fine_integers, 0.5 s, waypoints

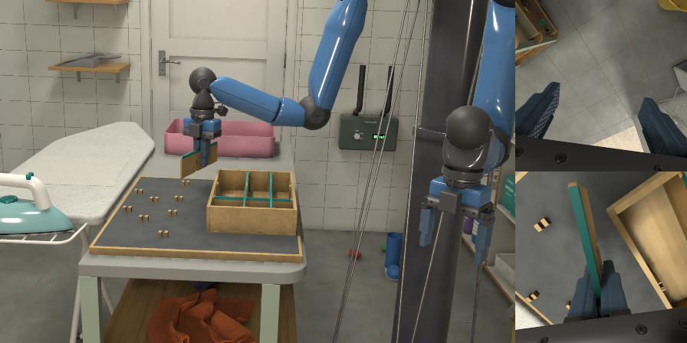R 391 -463 119, 0 -1 -100, -31 95 -1, 9. L 494 324 148, 0 0 -100, 0 100 0, 94. Base. Camera 1490 741 585, -71 -64 -29, -68 73 4
39091,-46332,11941,5003,-31001,135,851,49354,32367,14820,1,-31400,-16,9400,0,0,0

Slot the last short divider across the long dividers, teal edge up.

35441,-33513,11902,-8542,-30513,275,0,49326,32428,14819,1,-31409,0,9400,6,19,1
